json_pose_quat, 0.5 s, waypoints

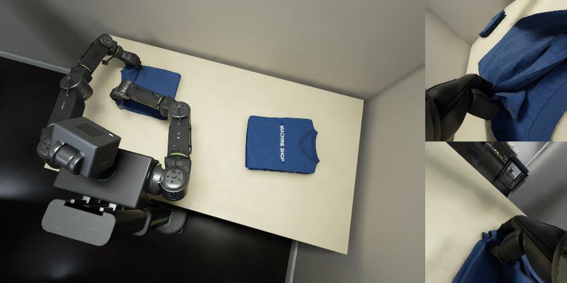R 424 237 16, 0 -4 -100, 12 99 -4, 6, tips 13 34 102, 17 53 105, 3 52 104, -11 50 103, -24 50 92. L 628 232 18, 3 -6 -100, -4 100 -6, 2, tips 13 -37 101, 19 -51 105, 4 -52 104, -11 -49 103, -23 -49 92. Base. Camera 28 -332 1156, 26 4 -96, 26 -97 3
{"right": {"position": [0.424, 0.237, 0.016], "rotation": [0.001, 0.058, 0.998, -0.022], "gripper": 0.006, "thumb": [0.013, 0.034, 0.102], "index": [0.017, 0.053, 0.105], "middle": [0.003, 0.052, 0.104], "ring": [-0.011, 0.050, 0.103], "little": [-0.024, 0.050, 0.092]}, "left": {"position": [0.628, 0.232, 0.018], "rotation": [0.016, -0.022, 0.999, -0.029], "gripper": 0.002, "thumb": [0.013, -0.037, 0.101], "index": [0.019, -0.051, 0.105], "middle": [0.004, -0.052, 0.104], "ring": [-0.011, -0.049, 0.103], "little": [-0.023, -0.049, 0.092]}, "base": [0.000, 0.000, 0.000]}

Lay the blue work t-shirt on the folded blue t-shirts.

{"right": {"position": [0.425, 0.236, 0.012], "rotation": [0.000, 0.058, 0.998, -0.023], "gripper": 0.000, "thumb": [0.017, 0.058, 0.089], "index": [0.017, 0.037, 0.099], "middle": [0.003, 0.045, 0.101], "ring": [-0.011, 0.047, 0.102], "little": [-0.023, 0.049, 0.092]}, "left": {"position": [0.634, 0.232, 0.021], "rotation": [0.022, -0.031, 0.999, -0.027], "gripper": 0.000, "thumb": [0.013, -0.036, 0.101], "index": [0.017, -0.048, 0.104], "middle": [0.003, -0.050, 0.104], "ring": [-0.011, -0.052, 0.102], "little": [-0.023, -0.054, 0.092]}}
